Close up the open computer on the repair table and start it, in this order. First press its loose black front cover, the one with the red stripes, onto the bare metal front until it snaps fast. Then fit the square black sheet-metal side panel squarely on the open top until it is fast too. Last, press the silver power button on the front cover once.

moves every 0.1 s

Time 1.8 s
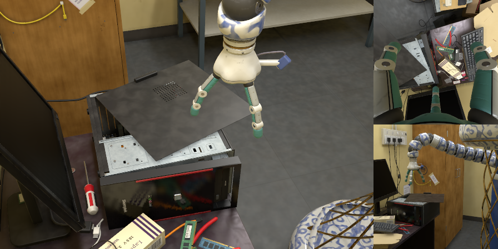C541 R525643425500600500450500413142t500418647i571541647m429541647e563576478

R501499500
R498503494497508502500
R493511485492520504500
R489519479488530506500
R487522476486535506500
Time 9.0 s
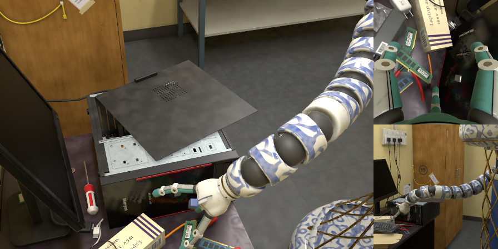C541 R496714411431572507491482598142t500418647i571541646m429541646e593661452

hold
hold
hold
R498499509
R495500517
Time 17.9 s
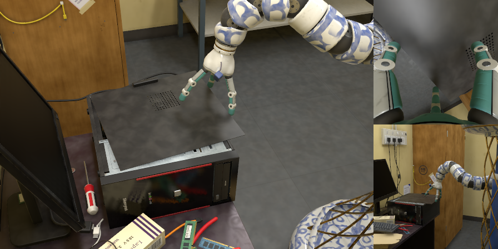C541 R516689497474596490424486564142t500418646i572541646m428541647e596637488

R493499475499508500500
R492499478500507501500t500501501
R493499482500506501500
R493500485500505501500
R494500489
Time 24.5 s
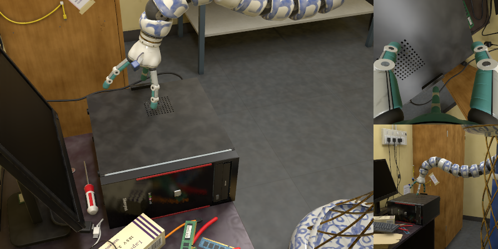C541 R464682501468594491433483572142t500418647i572541646m429541647e551625519

R496513512
R501511498
R502505493
R503502493
R502500494
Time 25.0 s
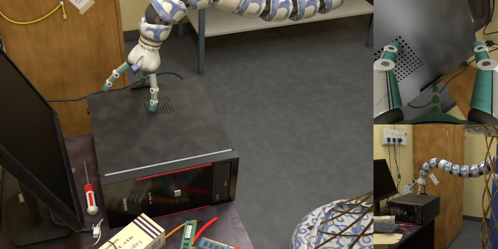C541 R463685501467594491433483572142t500418647i572541646m429541647e551627520

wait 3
Rm501498500
hold
Rm501498501
hold
hold
R501500498m502497501
R501500497
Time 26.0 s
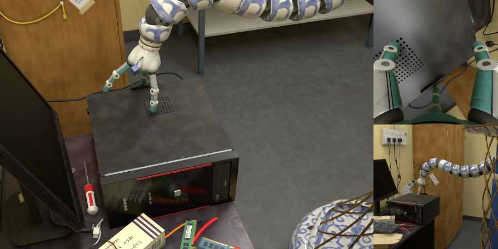C541 R463685500467594491433483572142t500418646i572541646m428542646e551627520

hold
hold
Rm503496502
Rm503496502
hold
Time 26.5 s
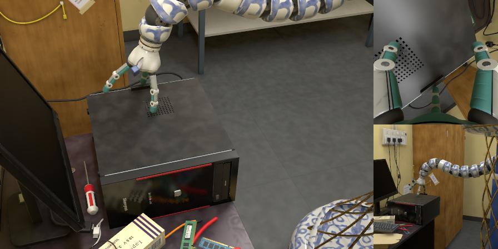C541 R463685500467594491432483572142t500418646i572541646m428541646e551627519

Rm503496502
Rm503497502
hold
hold
hold
hold
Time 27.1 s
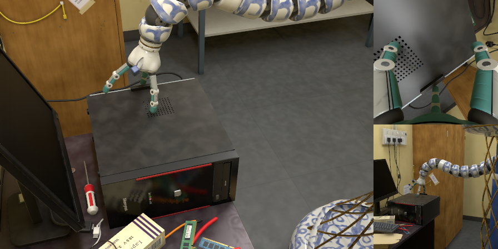C541 R463685500467594492433483572142t500418646i572541646m430540648e551626519

Rm502499500
hold
R501498501m501499500
R500496503
R500492504m499500500
R500487502m499501499
R503486493m498502499
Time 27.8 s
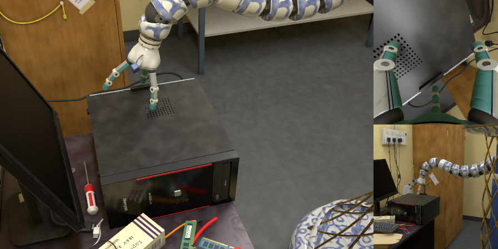C541 R463684501467594491433483572142t500418647i572541646m430539647e551626520

R507491476
R512498460500500499500
R515503451501500498500
R517504448
R517504448501500498500
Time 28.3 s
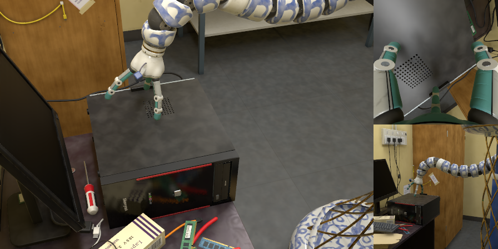C541 R468682486469595492432484572142t500418647i572541646m429541646e553624510

R515506456
R509509472
R504511488
R501511497
R501510500
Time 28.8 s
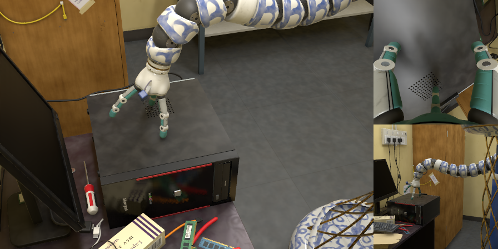C541 R471687474470595492432484572142t500418646i572541646m429541646e554624503

R501510501
R501512502
R500513502
R500514503
hold
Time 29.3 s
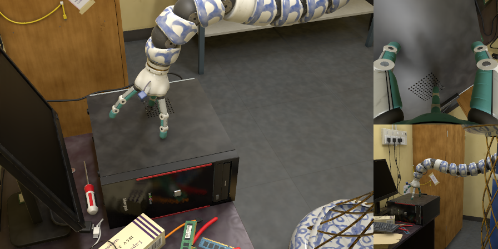C541 R471687474471595492432485572142t500418646i572541646m429541646e553623504

R501510502
R502503500m500499501
R502493500
R502481499
R502475499m499499500
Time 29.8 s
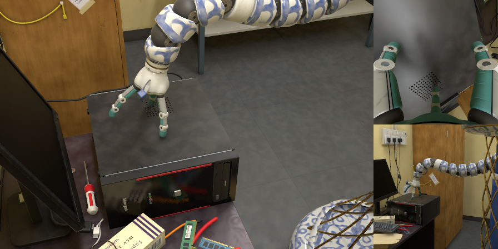C541 R471685475471595492432485572142t500418646i572541646m429541647e554623504

R502479499
Rm500501499
R501497500
hold
hold
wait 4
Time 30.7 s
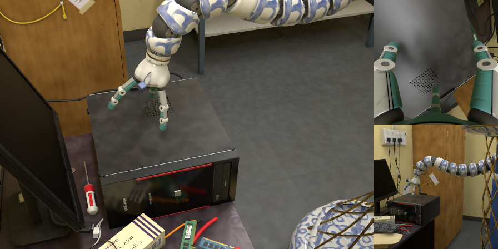C541 R471680475470595492432484572142t500418646i572541646m429541646e554621503

R507483484500502501500
R512468468499504503500
R518458453498506507500
R520459449498509509500
R522462446497510511500
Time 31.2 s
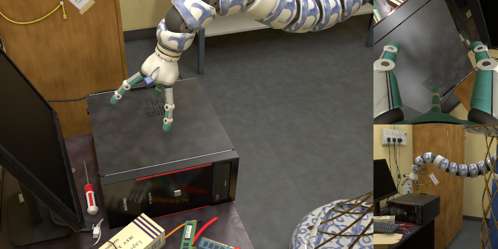C541 R476667460462592493439481577142t500418646i572541646m429541646e561619491

R524467443497511511500
R526473441497511511500
R527479440497512511500
R528487439497512511500
R528495438497512511500
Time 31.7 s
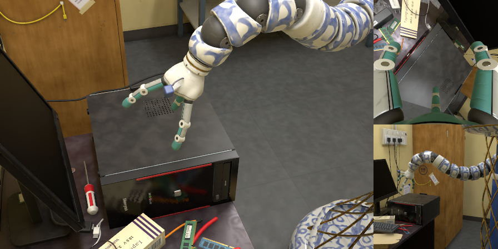C541 R486657434447585496457477587142t500418646i572541646m429541646e577620468

R528509439497511511500
R526523443498511511500
R523539452498511511500
R518550461497511512500
R512559474497511512500
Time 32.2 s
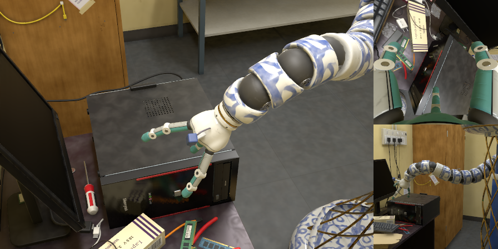C541 R495670412434575504477475594142t500418646i572541646m429541646e591629452

R508565482496510512500
R504568492497510511500
R502568497496510511500
R500564501497509510500
R499558504497509509500
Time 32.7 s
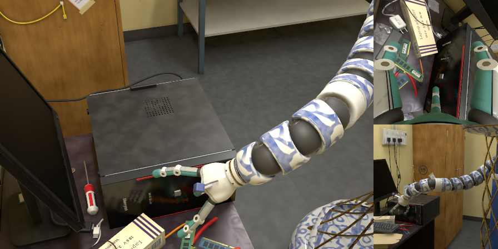C541 R496698409424564512495476597142t500418646i572541646m429541646e597645447

R497551505498507507500
R497544507
R496537507499501502500
R498532508
R499520505499500500500
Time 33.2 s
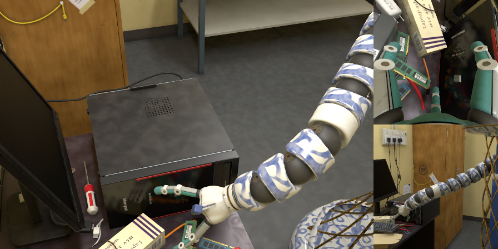C541 R494716412421560515501478597142t500418646i572541646m429541646e594648444

hold
R500501501
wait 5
R501500501
hold
hold
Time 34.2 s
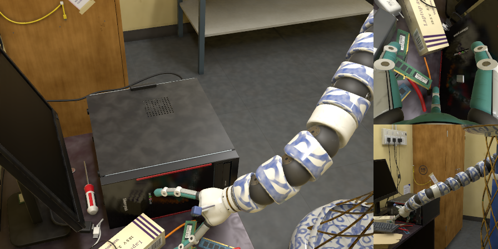C541 R494717412422560515501478598142t500418646i572541646m429541646e593647443

hold
R498499508
R497499514
R495499519
R496498519
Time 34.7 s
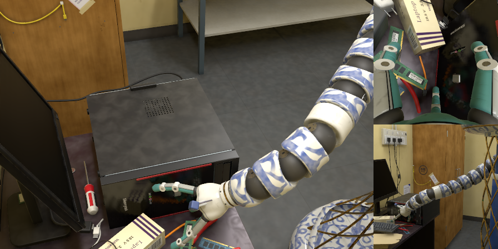C541 R493717416422560515501478598142t500418646i572541646m429541646e594652448

R496499519
R496499520
R494499520i498503500
R493501520i500505499m499505499
Ri499511499m500510499
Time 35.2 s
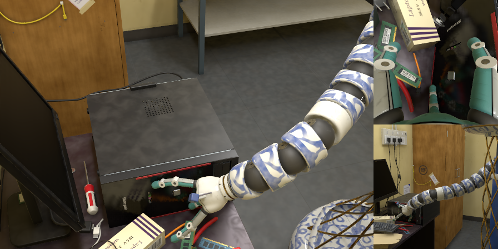C541 R493717421422561514501478598142t500418647i573531647m429530648e596658454

Ri498513499m499514498
R496501502i497515499m498516498
R500501493i497516498m497517497
R503500485i497516498m497518496
R506500482m497514496
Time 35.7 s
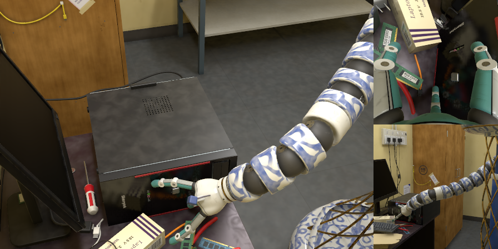C541 R492717419422560515501478598142t500418647i571544646m429543647e595656452

R506499481i499509498m497511496
R505498480i500500499m499503498
R506499482i501494501m501495501
Ri501493501m502492502
R503498494i501495501m501493502
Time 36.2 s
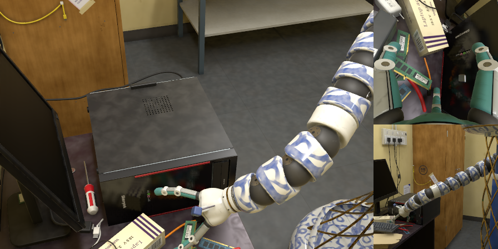C541 R494717412421560515502478598142t500418646i571543646m428544646e593646443

hold
hold
hold
hold
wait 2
R500498500
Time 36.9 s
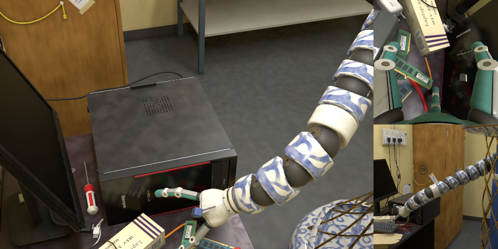C541 R495717411422560515501478598142t500418646i571542646m429541646e593644442

hold
Re497491495
hold
hold
hold
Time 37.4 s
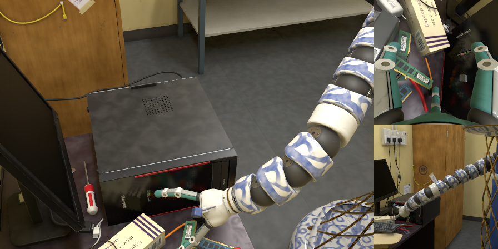C541 R494717411421560515501478598142t500418646i571542646m429541646e592642441

hold
R501495500t500511500i490494500m510494500e508510502
R502488499t500512500i489493500m511494500e515518504
R503482498t500511500i490494500m510494500
R503480497t500507500i490494500m509495500
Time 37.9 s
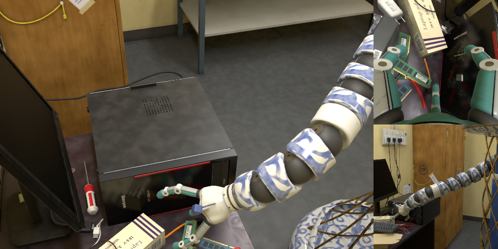C541 R495713410422561515501478598123t500430647i560535647m440535647e596646442

R504482498t500506500i490494500m510494500
R503482499t500505500i490494500m510494500e508503501
R503482498t500506500i490494500m509495500e508500499
R504475499500500499500t500507500i490494500m510494500e507496500
R505461499500500497500t500508500i490494500m510494500e506491503
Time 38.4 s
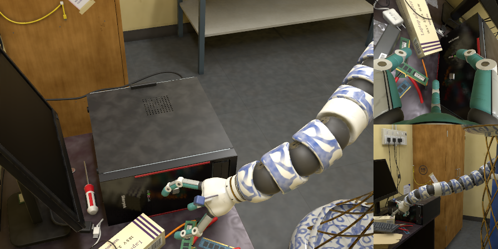C541 R496705409422561514501479598094t500440647i545526647m454527647e599648443

R506448501499499494500t500508500i490494500m510494500e503482506
R505439506499498491500t500509500i490494500m510494500e497471511
R504436512498498489500t500509500i490494500m510494500e489466516
R501437520498497489500t500509500i489494500m511494500e482466523
R499446530498498488500t500511500i490494500m511494500
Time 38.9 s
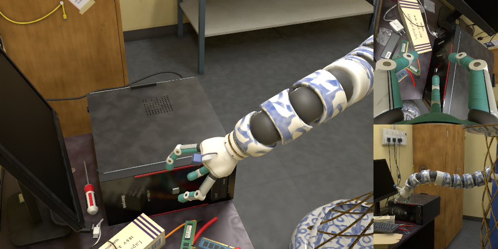C541 R498680414431572510495482598063t500453647i531518647m468518647e597638449

R495453541499498488500t500512500i495497500m505497500
R491461550498498487500t500512500i496498500m504498500
R487470558498498487500t500510499m502499499
R484479563498498487500t500512496i483490493m518490493
R483487565498498487500t500505500i499500500m501499500
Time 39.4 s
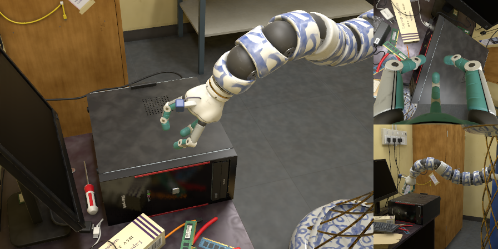C541 R494666436444583505488486598034t500471645i520511644m480511644e583631469

R482494566498498486500t500512497i485492494m515491494
R481498565498498487500t500499502i508505503m492504503
R480502565498498487500
R480506564498497487500i510505503e474474548
R479507564497497487500e477469544
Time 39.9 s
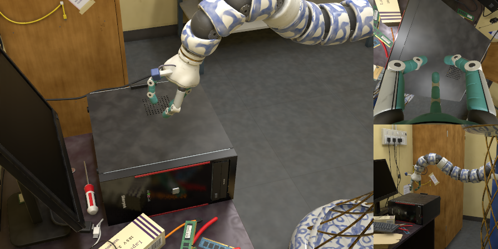C541 R486667462461592501481491598041t500471647i525514646m475514646e569626491

R480508565497498486500t500499500
R479508569497498486500
R481512563497498487500
R481512559498497488500
R482515557498498489500
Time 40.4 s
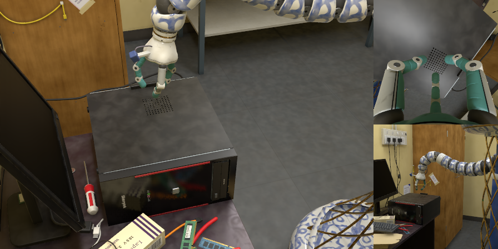C541 R478672490480598495477500597042t500471646i526515646m475514647e557614505

R482513553498498490500
R483514550499498491500
R483513549499498492500
R485514548500498494500
R485512547
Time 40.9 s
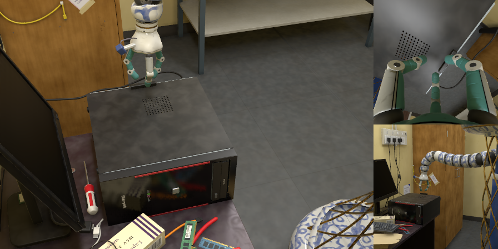C541 R471679511493600493475505597042t500471646i526515646m475514647e543603515

R487510539
R494507525
hold
R500500502
hold
hold
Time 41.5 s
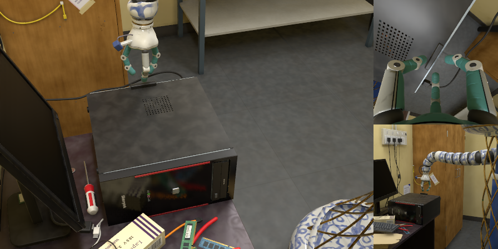C541 R468681520493600493475505597042t500471646i526515646m475514647e539601521

R501499500
hold
hold
R502500499
hold
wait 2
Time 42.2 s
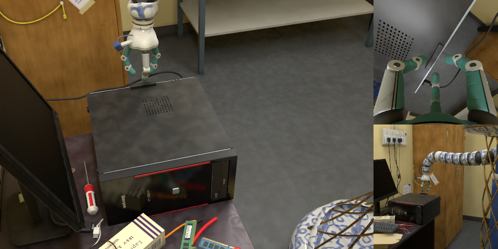C541 R468682519493600493475505597042t500471646i526515646m475514647e539601521

R500508498501500501500
R499516498503501501500
R500520498
R501517499t500503500i497498500m503499500
R502512499t500508497i489494496m511494496
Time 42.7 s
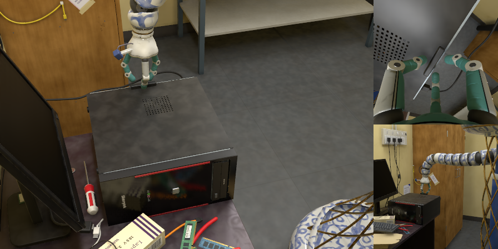C541 R468688519492600496475502597040t500472646i525514646m476514647e539604520

R501507499t500503500i497499500m503499500
Rt500510497i487493495m513492495
Rt500497501i502502501m498501501
R501499500t500498501i503502501m497502501
Rt500500502i501500503m499500502
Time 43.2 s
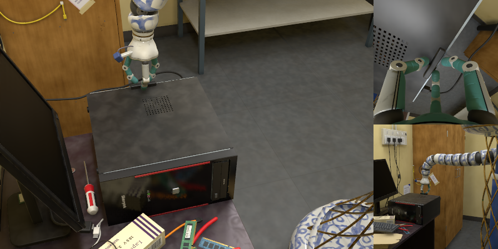C541 R467689519492600496475502597031t500475646i520512645m481511645e538605520

Rt500502501i500499502m501499502
R501499499t500504501i498498501
Rt500503499i496498499m504498499
Rt500513495i484491492m516491492
Rt500521489i474485483m526485483
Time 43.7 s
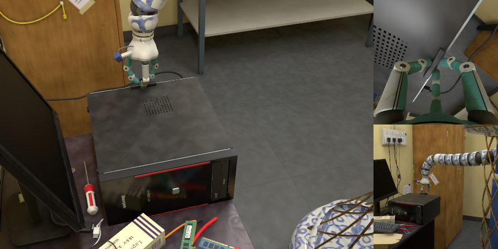C541 R467689519492600496475502597015t500482645i512508644m488508645e538605520

Rt500525485i470482477m530482476
Rt500536474i468478466m533477465
Rt500536473i471478469m528478469
Rt500536473i471477469m531478465
Ri471476469
hold
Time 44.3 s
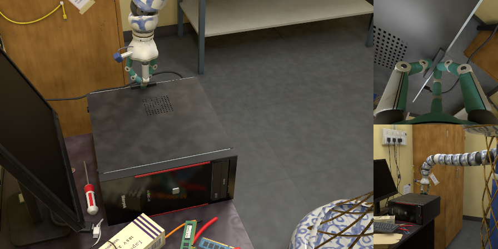C541 R467690519492600496475502597007t500484645i506508642m495508642e539605520

Ri472475469
hold
Rt500529481i476482478m525482475
Rt500511495i491492494m510493493
R501499500498499499500t500499500i501500500m499500500
R501499500497499499500t500497500i503501500m497501500
R501500501496499499500t500497500m498501500
R501500500495500499500i502501500
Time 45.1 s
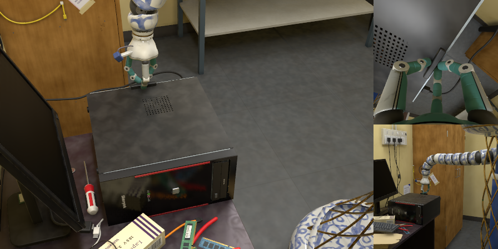C541 R468690519493600493475505597013t500480645i508509642m493509642e538604521

R501500500496500499500m499500500
R501500500497500499500
Rt500502502i508500505m491500505
Rt500509497i496493498m504493498
R502499500499500500500t500522488i480485485m520484485
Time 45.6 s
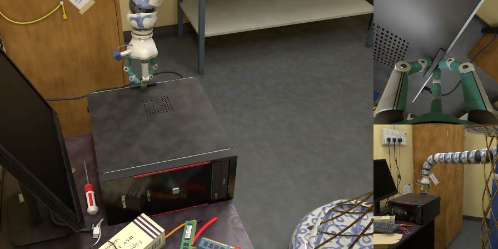C541 R467690519494599490475509596013t500482646i511508644m491508644e536602524

R502500500498500500500t500533476i464477464m535477464
Rt500534474i467478464m533477463
R501499499t500535474i469477467m531477465
Ri470477468m532477465
Rm532476464
Rt500534475
hold
Rt500533476i471477469m531477465
R501498500t500534475i470476468m532476463
R501497500
R501495499
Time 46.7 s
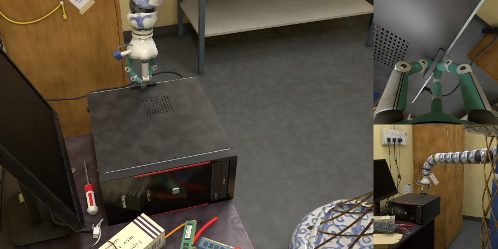C541 R467690519494599489475509596007t500483645i506507642m495507642e536602525

R502493499
R502491499
R502489499t500535474i471475466
R502491500
R501493501
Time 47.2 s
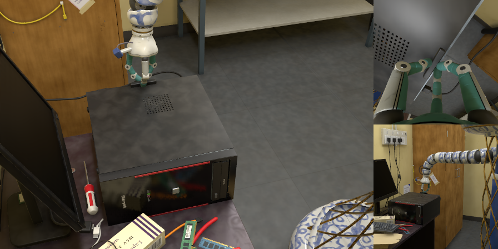C541 R468688518494599489475509596007t500483645i506507642m495507642e537601524

R501493501
R501492501
R501493500
hold
R502495500
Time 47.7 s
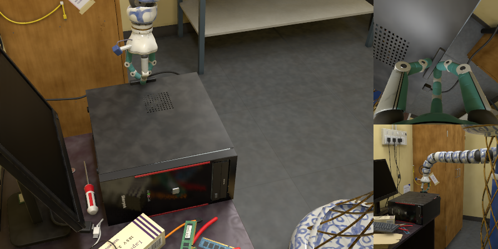C541 R467686519494599489475509596007t500483645i506507642m496507642e537599523

R502496500498499499500t499536473i471475467
hold
hold
hold
R502502500498500500500t499535475i473475470m531478465
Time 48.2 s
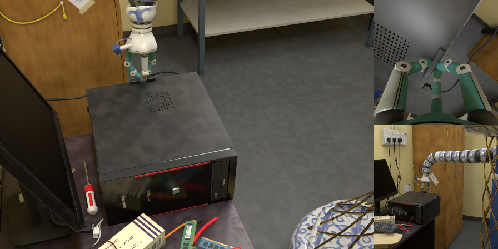C541 R467685519494599488474510596007t500483645i506507642m496507642e536599524

R502505501t499533477i475475473m529479468
R502508501t499532478i477476475m528479470
R502508501t499531479i478476476m527480472
R502507501t499530480i479477478m526481473
R502506501t499530480i480477478m525481474
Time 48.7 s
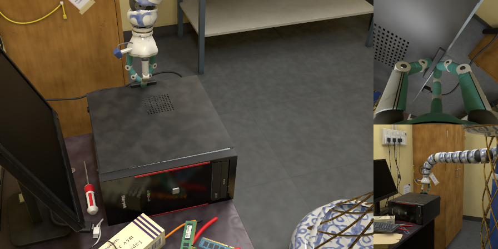C541 R468689519494599487475511596007t500483645i506507642m496507642e536601525

Rt499529481i480477479
R501500500t499529481i474482475m525481475
Rt499529481
Rt499529482i475482476
Rt499528482
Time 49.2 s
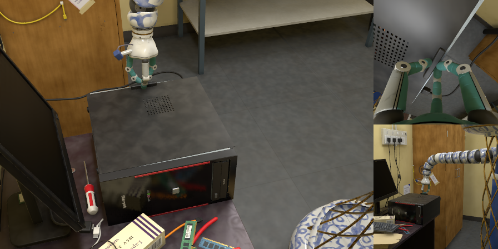C541 R468690519494599487475511596007t500483645i506507642m496507642e536601526

Rt499528482
R501499500501500500500t499515492i486490489m514490489
Rt500501500i499500500m501500500
Rt500498500i502501500m498501500
Rt500496500i503502500m497502500
R502500500t500493500i509504501m490504501
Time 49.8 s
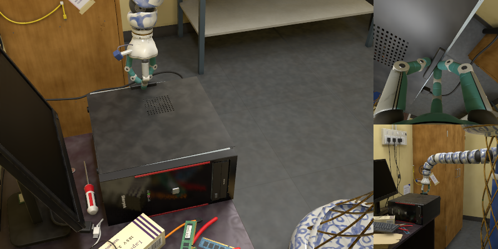C541 R468690519494599488475510596013t500479646i508509643m493509643e536602525

Rt500491500i511504502m488504502
Rt500495501i511504503m488504503
Rt500499501i508502503m491502503
R501494499t500491500i514507502m483508502
R501485500t500479500i522512501m469515501
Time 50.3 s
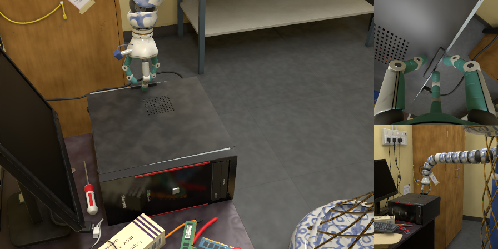C541 R468689519494599488475510596042t500469647i524515646m476514646e536601525

R504480497m467517500
R510482491500499501500i514507500m484509500
R516488487501498501500m498502500e519500481
R519492484501497501500m505498500e520507479
R519492485501497501500e520506481
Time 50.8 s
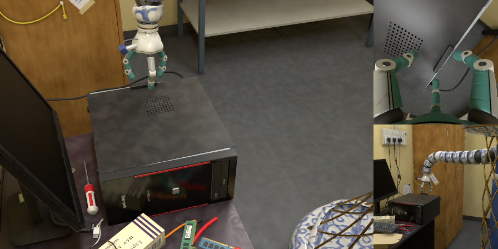C541 R472684515493599488472510596081t500452647i541524647m457525646e541599519

R519492484501497501500
R521493482501496502500
R523496480502495503500
R525497479502494503500
R525497480502494503500
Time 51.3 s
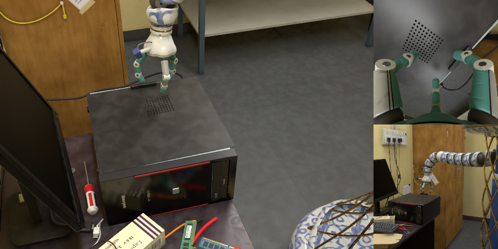C541 R480681508491599489466507594080t500452647i541524647m458525646e552601510

R520497484502495502500
R514498489
R508499493501498501500
R506500494500498501500
R506499496
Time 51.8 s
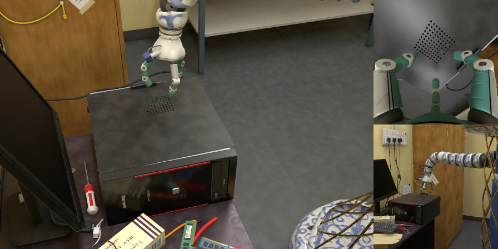C541 R486681503488599490461505592080t500452647i541524647m458525646e560602505

R503497499500500501500e504507503
R499494501500501502500e504516511
R498494500e503524518
R501496497500499502500e504528522
R510502493501497500500e506529522
